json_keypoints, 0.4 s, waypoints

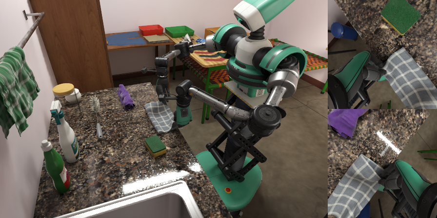R 475 -112 181, -1 67 -75, 1 -75 -67, 0, tips 14 43 124, 22 49 125, 3 48 126, -13 47 121, -28 49 109. L 475 82 179, 0 -67 -75, 0 -75 67, 0, tips 16 -44 124, 22 -52 126, 7 -48 125, -13 -47 121, -27 -49 110. Base. Camera 789 843 826, -26 -78 -57, -95 32 -1
{"right": {"points": [476.0, -192.2, 270.0, 475.1, -104.8, 187.2, 475.4, -119.7, 173.9], "thumb": [14.3, 42.9, 124.3], "index": [22.2, 49.1, 125.3], "middle": [2.9, 47.8, 125.7], "ring": [-12.6, 46.9, 121.5], "little": [-27.6, 48.8, 109.4]}, "left": {"points": [474.3, 161.6, 268.7, 474.8, 74.3, 185.8, 474.8, 89.3, 172.5], "thumb": [15.8, -44.3, 123.6], "index": [22.3, -52.3, 126.3], "middle": [6.5, -47.7, 124.9], "ring": [-12.8, -47.4, 121.1], "little": [-27.3, -49.0, 109.5]}, "base": [0.0, 0.0, 0.000]}

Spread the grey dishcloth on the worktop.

{"right": {"points": [475.7, -194.3, 267.9, 474.7, -106.9, 185.0, 475.0, -121.9, 171.7], "thumb": [20.5, 80.8, 102.2], "index": [17.8, 26.5, 113.4], "middle": [5.7, 35.7, 119.2], "ring": [-12.6, 47.7, 121.4], "little": [-27.7, 49.5, 109.3]}, "left": {"points": [474.8, 162.4, 266.7, 475.0, 75.2, 183.7, 474.9, 90.1, 170.4], "thumb": [20.7, -79.9, 102.2], "index": [18.3, -27.1, 113.9], "middle": [5.2, -38.9, 119.8], "ring": [-12.8, -47.7, 121.1], "little": [-27.1, -49.4, 109.5]}}
